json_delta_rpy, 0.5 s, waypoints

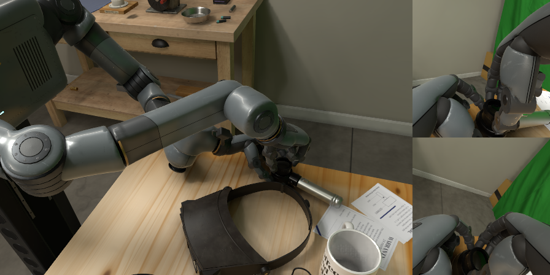R 704 103 53, 0 1 -100, 64 77 1, 33, tips 17 22 123, 26 72 124, 6 71 124, -14 42 56. L 691 114 18, 73 -23 -64, -35 -94 -6, 32, tips 17 -11 124, 26 -74 125, 6 -45 64, -14 -43 56. Camera 762 -458 587, -31 71 -63, 94 35 -6

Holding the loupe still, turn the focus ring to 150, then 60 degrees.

{"right": {"position": {"x": 0.2, "y": 0.1, "z": 0.7}, "rotation": {"roll": -0.1, "pitch": 0.1, "yaw": -0.1}, "grip": 0.40, "thumb": {"thumb_x": 0.2, "thumb_y": -3.1, "thumb_z": 0.3}, "index": {"index_x": 0.1, "index_y": 3.1, "index_z": 0.0}, "middle": {"middle_x": 0.0, "middle_y": 3.4, "middle_z": 0.1}, "ring": {"ring_x": 0.1, "ring_y": -0.2, "ring_z": 0.3}}, "left": {"position": {"x": -0.2, "y": -0.2, "z": -0.7}, "rotation": {"roll": 0.2, "pitch": 0.0, "yaw": 0.0}, "grip": 0.17, "thumb": {"thumb_x": 1.7, "thumb_y": -18.1, "thumb_z": -2.1}, "index": {"index_x": -2.0, "index_y": 17.8, "index_z": -4.1}, "middle": {"middle_x": 0.0, "middle_y": -0.1, "middle_z": 0.0}, "ring": {"ring_x": 0.2, "ring_y": -0.1, "ring_z": 0.0}}}
